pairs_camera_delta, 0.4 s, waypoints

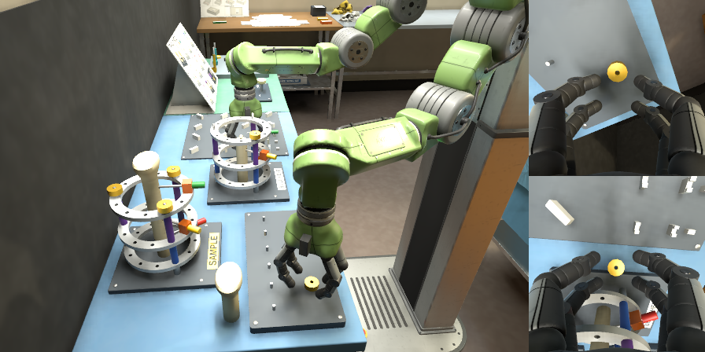R -53 -95 1110, 1 85 53, 98 -11 15, 37, tips 18 -27 147, 18 27 147, -18 27 146, -18 -27 146. L 81 188 667, 0 84 54, 90 24 -37, 38, tips 19 27 147, 18 -27 146, -18 -27 147, -18 27 146. Base. Camera 564, 0 -84 -54

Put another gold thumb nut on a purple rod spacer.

R: position x=-2 y=+24 z=+15 rotation rx=-0.5 ry=-0.6 rz=+0.0 grip=+1 thumb thumb_x=+0 thumb_y=-1 thumb_z=+0 index index_x=+0 index_y=+0 index_z=+0 middle middle_x=+0 middle_y=+0 middle_z=+0 ring ring_x=+0 ring_y=+0 ring_z=+0 | L: position x=-1 y=-1 z=+2 rotation rx=+0.1 ry=+0.1 rz=-0.1 thumb thumb_x=+0 thumb_y=+0 thumb_z=+0 index index_x=+0 index_y=+0 index_z=+0 middle middle_x=+0 middle_y=+0 middle_z=+0 ring ring_x=+0 ring_y=+0 ring_z=+0 | base forward=+0 left=+0 turn_left=+0.0
